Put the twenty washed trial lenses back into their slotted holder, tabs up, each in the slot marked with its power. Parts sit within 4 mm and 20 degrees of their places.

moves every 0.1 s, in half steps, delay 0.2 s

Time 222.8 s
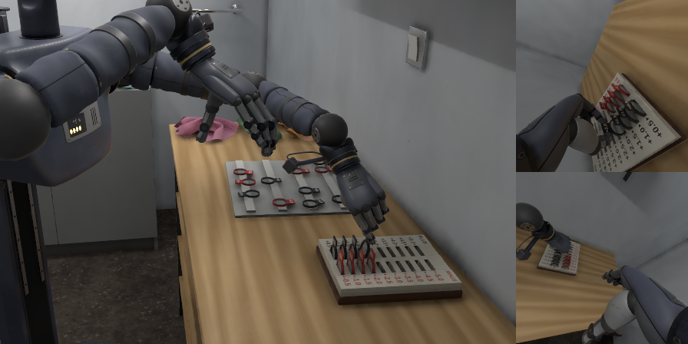C525 R496585467500600500595500470096t515488623i521606624m504606625r487607622l472604602e432559407 L560645497541591503488502599010t515470624i515436626m506455565r490457558l478459552e500597589

Lt500503500i500497500
Lt500503500i500497500
Li500497500m500500502r500500502l500500501
Lt500502500m500502504r500502503l501502503
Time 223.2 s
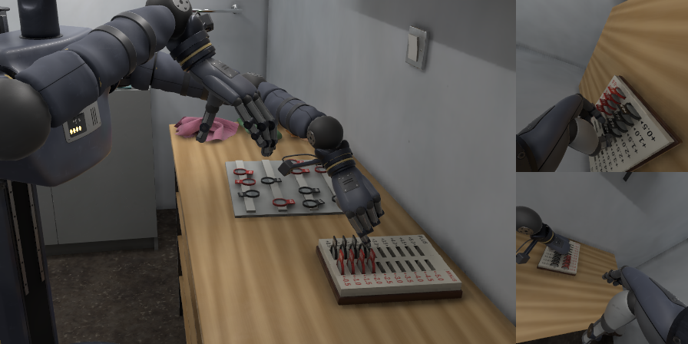C525 R496585467500600500595500470096t515488623i521606624m504606625r487607622l472604602e432559407 L559645497541591503488503599014t515473624i515433626m506455565r490457558l478459553e500598589

L499496501m500501504r500501503l501501502
L500484506i500499500l500500502
L500468517500500503500m500500502r500500502l500500502
L500456545500500506500m500500502
